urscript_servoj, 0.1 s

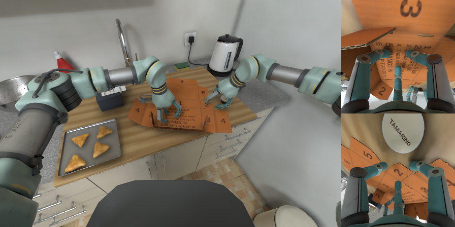R joints 93 43 -102 82 -97 66 23, 623 -216 61, 24 34 -91, -97 14 -21, 56, tips 0 -36 147, 31 18 146, -31 18 147. L joints 86 19 -90 86 -116 92 69, 532 6 52, 0 -22 -98, 88 47 -11, 42, tips 0 29 146, 25 -14 146, -26 -15 147. Torso joints 402. Base. Head 0 47. Camera 104 -1 526, 68 0 -73, 0 -100 0
servoj([1.6169, 0.7450, -1.7792, 1.4228, -1.6875, 1.1552, 0.4016]) # right
rq_move(155) # right
set_thumb([0.000, -0.036, 0.147]) # right
set_index([0.031, 0.018, 0.146]) # right
set_middle([-0.031, 0.018, 0.147]) # right
servoj([1.5067, 0.3238, -1.5725, 1.5045, -2.0207, 1.5973, 1.1962]) # left
rq_move(179) # left
set_thumb([0.000, 0.029, 0.146]) # left
set_index([0.025, -0.014, 0.146]) # left
set_middle([-0.026, -0.015, 0.147]) # left
set_torso([0.402])
set_base([0.000, 0.000, 0.0000])
set_head([-0.0005, 0.8185])

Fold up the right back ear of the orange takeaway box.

servoj([1.6185, 0.7439, -1.7791, 1.4196, -1.6849, 1.1569, 0.3981]) # right
set_thumb([0.000, -0.036, 0.146]) # right
servoj([1.4873, 0.3230, -1.5745, 1.4942, -2.0183, 1.5859, 1.1903]) # left
rq_move(156) # left
set_thumb([0.000, 0.038, 0.149]) # left
set_index([0.033, -0.021, 0.149]) # left
set_middle([-0.026, -0.015, 0.146]) # left
set_base([0.000, 0.000, 0.0001])
set_head([-0.0030, 0.8177])
